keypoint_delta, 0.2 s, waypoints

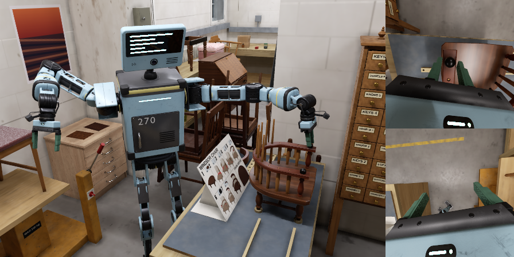R -681 601 1240, -9 94 -33, -96 1 28, 110. L 575 677 1385, 17 98 -13, -58 0 -81, 36. Base. Camera 1755, -1 39 92, 100 2 0

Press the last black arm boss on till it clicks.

R500500500 L505488497499501500499501500 B500500500
